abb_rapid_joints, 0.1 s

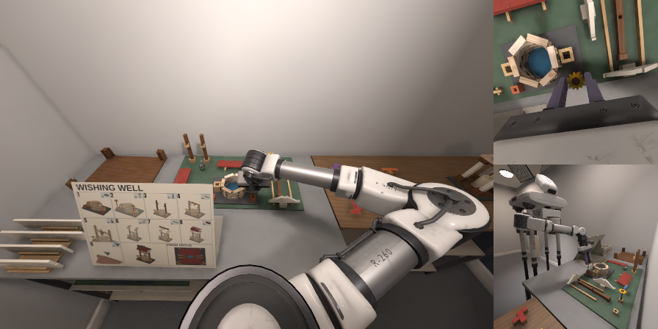R joints 68 99 -95 134 -107 73 -110, 664 -13 111, 35 -1 -94, 0 -100 1, 33. Torso joints 667. Base. Camera 252 2 642, 72 2 -70, 3 -100 0
MoveAbsJ [68.4,99.0,-95.2,134.1,-106.9,72.6,-110.2], vmax, fine, tool0;
g_MoveTo 33.0;
Set_torso [666.6];
Set_base [0.0,0.0,0.0];

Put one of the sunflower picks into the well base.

MoveAbsJ [68.0,97.9,-97.4,134.0,-109.4,71.8,-109.5], vmax, fine, tool0;
g_MoveTo 29.5;
Set_base [-0.1,0.0,0.0];
